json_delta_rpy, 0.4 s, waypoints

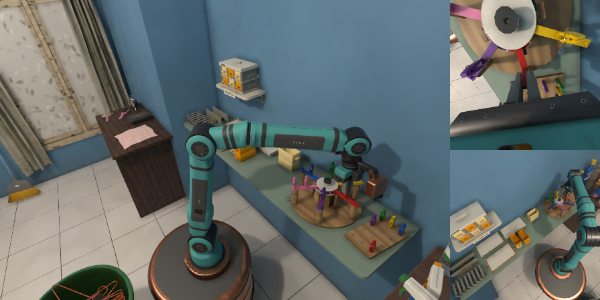R 711 21 993, 1 -1 -100, 80 61 1, 9. Base. Camera 455 -783 1718, -22 81 -55, 98 19 -11

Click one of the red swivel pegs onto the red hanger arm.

{"arm": {"position": {"x": 0.6, "y": -0.7, "z": -5.3}, "rotation": {"roll": 0.0, "pitch": 0.5, "yaw": 0.0}, "grip": 0.00}, "base": {"forward": 0.1, "left": -0.1, "turn_left": 0.0}}
